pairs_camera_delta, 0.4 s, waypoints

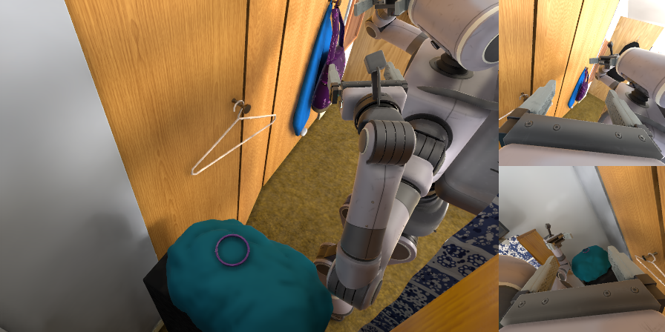R 313 -386 773, -69 56 -46, -68 -29 67, 94. L 210 -178 603, 7 -69 72, 99 -1 -10, 94. Camera 1642, 5 -67 -74

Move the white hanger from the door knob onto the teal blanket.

R: position x=+2 y=-20 z=-23 rotation rx=+0.0 ry=+0.0 rz=+0.0 | L: position x=+2 y=-21 z=-23
